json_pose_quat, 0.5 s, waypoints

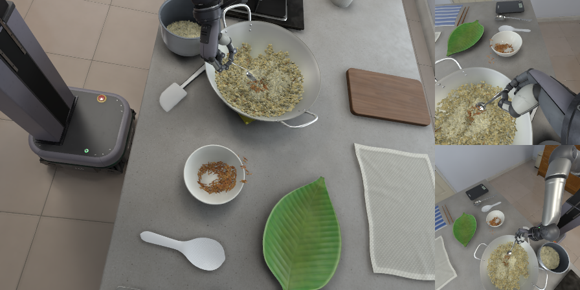R 625 -113 162, 72 6 -69, -37 -81 -45, 0, tips 15 32 91, 16 42 91, 5 38 52, -8 37 47. Camera 548 -543 682, 11 37 -92, 98 9 15
{"arm": {"position": [0.625, -0.113, 0.162], "rotation": [0.145, -0.878, 0.271, -0.366], "gripper": 0.000, "thumb": [0.015, 0.032, 0.091], "index": [0.016, 0.042, 0.091], "middle": [0.005, 0.038, 0.052], "ring": [-0.008, 0.037, 0.047]}}

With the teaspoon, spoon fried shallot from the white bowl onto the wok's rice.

{"arm": {"position": [0.630, -0.123, 0.180], "rotation": [0.038, -0.926, 0.193, -0.324], "thumb": [0.017, 0.039, 0.087], "index": [0.018, 0.035, 0.086], "middle": [0.005, 0.038, 0.053], "ring": [-0.008, 0.036, 0.047]}}
